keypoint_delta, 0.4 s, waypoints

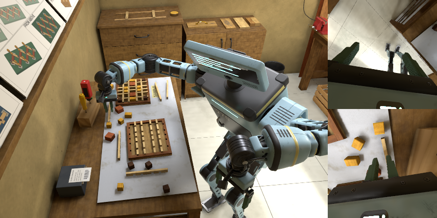R -341 971 1201, -1 100 0, -99 -1 -12, 20. L 206 805 536, 0 100 0, -58 0 81, 110. Base. Camera 1057, -2 63 78, 100 3 0

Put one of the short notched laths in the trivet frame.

R488511513499500500499500500 L500500500 B500500500
